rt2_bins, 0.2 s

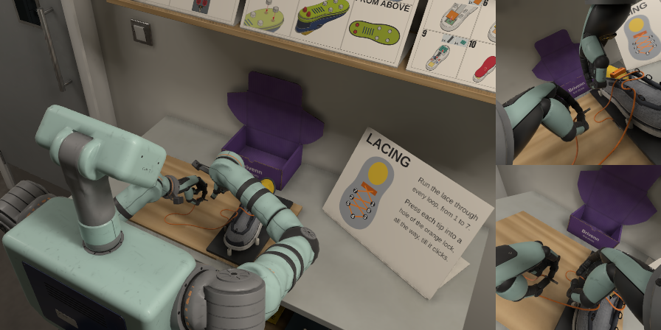R 491 95 138, -21 35 -91, 97 0 -22, 3, tips 15 28 90, 15 51 92, 5 36 63. L 478 135 114, 23 -39 -89, -97 -3 -24, 0, tips 15 -32 91, 16 -43 92, 6 -38 53. Base. Camera -366 -492 1150, 66 37 -65, 49 -87 0

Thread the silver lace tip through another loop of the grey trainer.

0 118 139 120 125 126 126 247 128 128 128 128 128 128 128 128 128 128 128 128 128 128 128 255 128 128 128 128 128 128 128 128 128 128 128 128
